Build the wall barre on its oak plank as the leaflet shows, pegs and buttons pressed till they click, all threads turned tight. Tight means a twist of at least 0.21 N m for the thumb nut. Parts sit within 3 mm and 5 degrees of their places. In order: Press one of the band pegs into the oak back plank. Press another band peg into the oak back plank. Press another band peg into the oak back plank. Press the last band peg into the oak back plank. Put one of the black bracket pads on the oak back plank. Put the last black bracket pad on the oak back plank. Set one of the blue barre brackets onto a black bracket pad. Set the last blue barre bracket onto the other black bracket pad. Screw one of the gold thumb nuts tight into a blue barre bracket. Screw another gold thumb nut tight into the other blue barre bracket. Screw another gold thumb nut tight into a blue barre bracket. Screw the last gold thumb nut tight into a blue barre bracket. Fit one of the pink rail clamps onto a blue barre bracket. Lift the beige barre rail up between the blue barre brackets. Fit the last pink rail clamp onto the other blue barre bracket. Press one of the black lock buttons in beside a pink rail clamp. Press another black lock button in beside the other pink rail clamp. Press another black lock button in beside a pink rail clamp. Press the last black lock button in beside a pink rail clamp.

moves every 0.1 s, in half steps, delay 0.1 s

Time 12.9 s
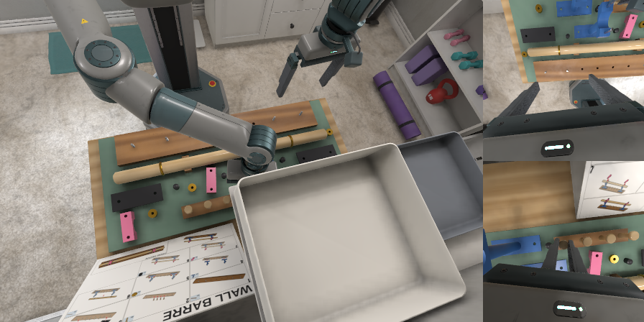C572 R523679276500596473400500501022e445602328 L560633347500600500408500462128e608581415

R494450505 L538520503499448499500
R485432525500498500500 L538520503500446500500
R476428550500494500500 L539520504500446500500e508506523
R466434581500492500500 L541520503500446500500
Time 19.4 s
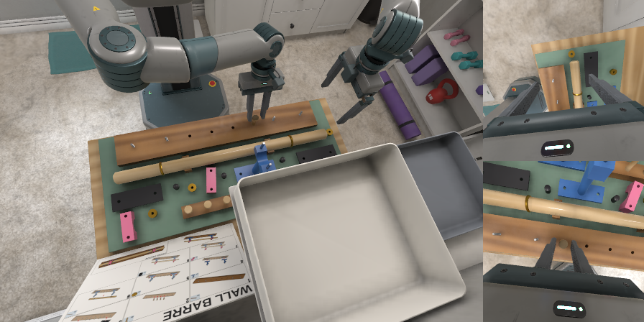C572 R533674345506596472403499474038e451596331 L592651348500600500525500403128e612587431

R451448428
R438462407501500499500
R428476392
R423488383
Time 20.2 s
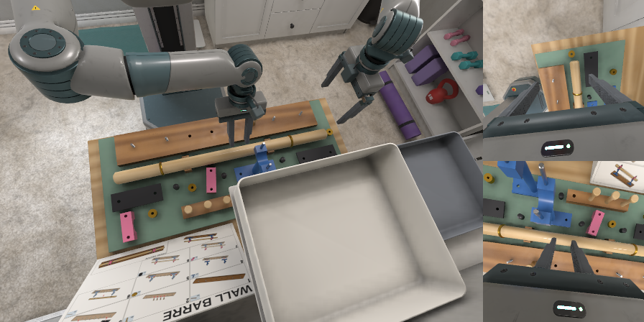C572 R515667312506596473403499474038e426591319 L592651348500600500525499403128e612587431

R456510354
R466510356
R475514362
R483516371500500497500
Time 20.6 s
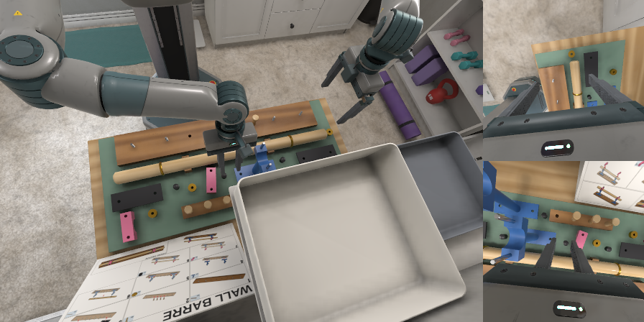C572 R509669289506596473403499474038e421592317 L592651348500600500525499403128e612587431

R488518388
R493518408
R496512440
R498508469
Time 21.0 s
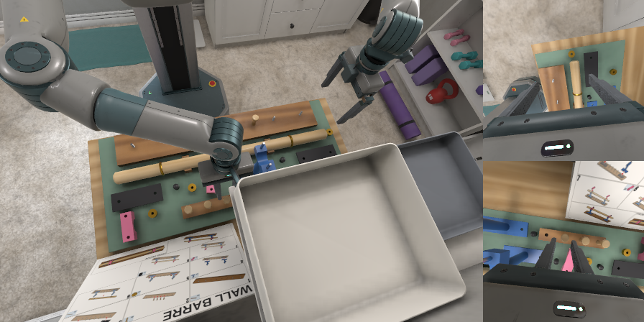C572 R508672274507596474403500474038e423596317 L592651348500600500525500403128e612587431

hold
hold
hold
hold
R499512501
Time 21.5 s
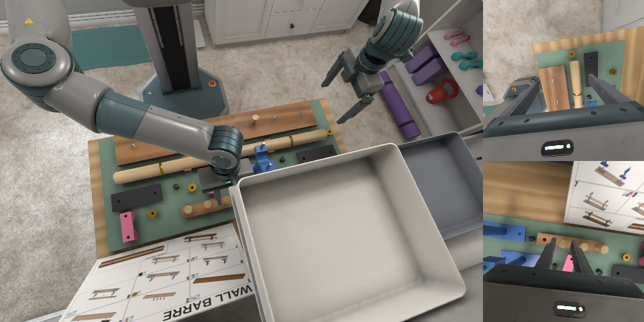C572 R508673272507596473403500474038e423596317 L592651348500600500525500403128e612587431

R499528501
R499538501
R499536501
R499524501
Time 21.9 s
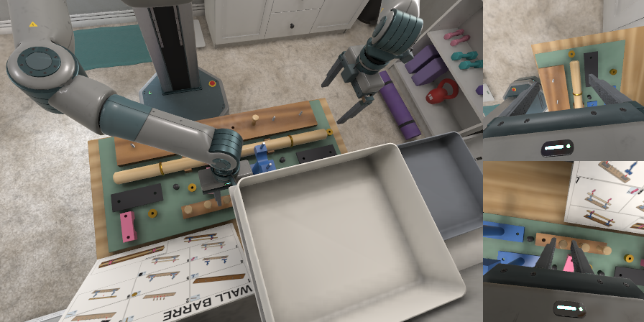C572 R508678272507596473403500474038e424599318 L592651348500600500525500403128e612587431

hold
hold
hold
hold
R497498503500500500462
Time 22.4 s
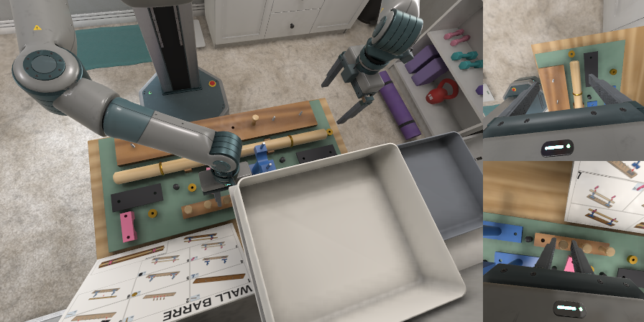C572 R508680272507596473403500474038e424600318 L592651348500600500525500403128e612587431

hold
hold
hold
R499486501
R499462501
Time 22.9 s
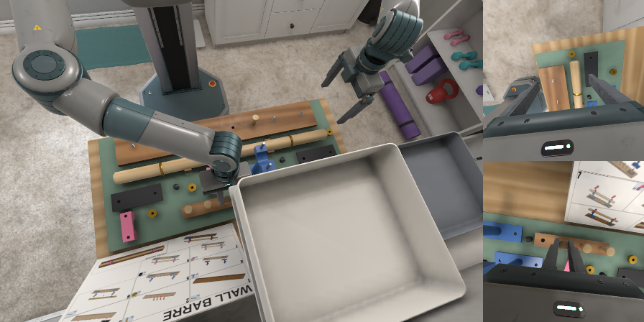C572 R508680272507596473403500474022e424600318 L592651348500600500525500403128e612587431

R499442517
R501432545
R503434579
R506440609
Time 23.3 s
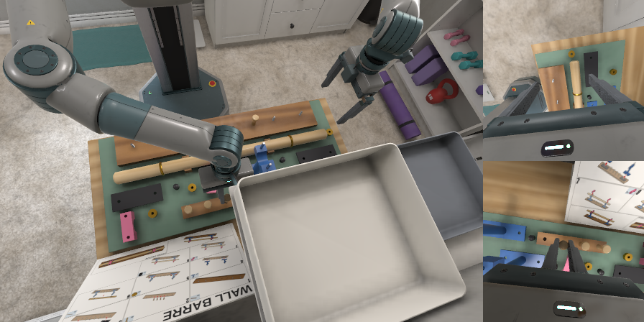C572 R509672275507596473403500474022e422594317 L592652348500600500525500403128e612587431

R507452630
R510460645
R509472653
R509482656
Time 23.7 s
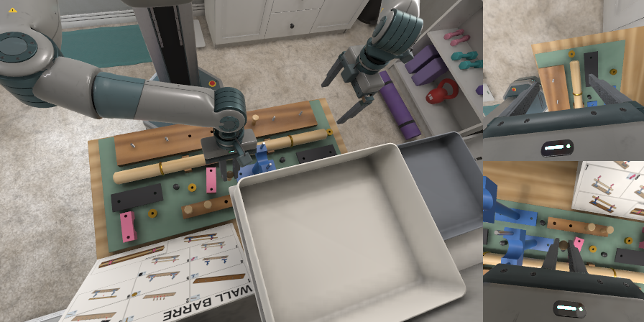C572 R510665294507596472403500474022e421589317 L592651348500600500525500403128e612587431

R509498659
R511514657
R511530652e546526514
R511542640
